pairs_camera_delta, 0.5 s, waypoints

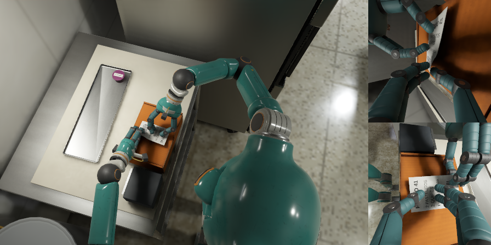R -97 32 1135, -40 75 53, -90 -43 -7, 19, tips 0 -19 146, 12 18 147, -12 18 147. L -168 39 1129, 27 -53 80, -17 79 58, 0, tips 0 9 145, 12 -8 147, -12 -7 147. Base. Camera 1186, 1 -39 -92

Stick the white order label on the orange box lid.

R: position x=+0 y=+7 z=+18 grip=+1 thumb thumb_x=+0 thumb_y=+0 thumb_z=+0 index index_x=+0 index_y=+0 index_z=+0 middle middle_x=+0 middle_y=+0 middle_z=+0 | L: position x=+0 y=+0 z=+0 grip=+14 thumb thumb_x=+0 thumb_y=+7 thumb_z=+0 index index_x=+0 index_y=-6 index_z=+0 middle middle_x=+0 middle_y=-7 middle_z=+0 | base forward=+0 left=+0 turn_left=+0.0
